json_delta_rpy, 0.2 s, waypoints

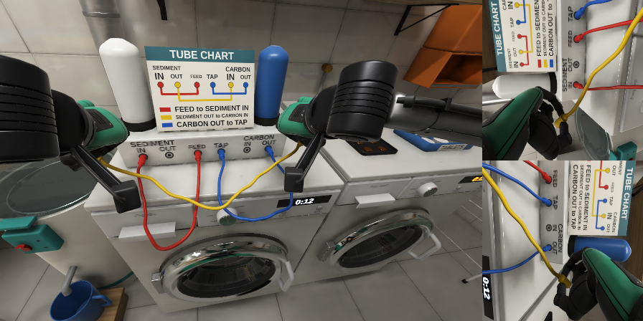R 525 -237 109, 35 -62 -70, 87 50 0, 3, tips 17 33 106, 19 58 107, 6 45 62, -10 43 56, -22 42 51. L 527 178 107, 34 62 -71, -87 49 0, 3, tips 18 -34 106, 20 -58 108, 6 -45 63, -10 -43 56, -22 -42 51. Base. Camera 218 -19 321, 76 -19 -62, -20 -98 6

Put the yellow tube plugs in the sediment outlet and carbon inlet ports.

{"right": {"position": {"x": 5.8, "y": 15.4, "z": -3.6}, "rotation": {"roll": 1.1, "pitch": 0.2, "yaw": 9.5}, "grip": 0.00, "thumb": {"thumb_x": 0.5, "thumb_y": 7.3, "thumb_z": -3.6}, "index": {"index_x": 0.8, "index_y": -8.2, "index_z": -4.4}, "middle": {"middle_x": 0.0, "middle_y": -0.8, "middle_z": 0.6}, "ring": {"ring_x": -0.2, "ring_y": -0.6, "ring_z": -0.3}, "little": {"little_x": 0.4, "little_y": 0.0, "little_z": -0.1}}, "left": {"position": {"x": 5.6, "y": -15.9, "z": -3.4}, "rotation": {"roll": -0.9, "pitch": 0.6, "yaw": -9.5}, "grip": 0.00, "thumb": {"thumb_x": 0.4, "thumb_y": -7.2, "thumb_z": -3.9}, "index": {"index_x": 0.7, "index_y": 9.1, "index_z": -4.8}, "middle": {"middle_x": 0.0, "middle_y": 0.0, "middle_z": -0.1}, "ring": {"ring_x": -0.5, "ring_y": 0.4, "ring_z": -0.1}, "little": {"little_x": 0.6, "little_y": 0.6, "little_z": 0.2}}}
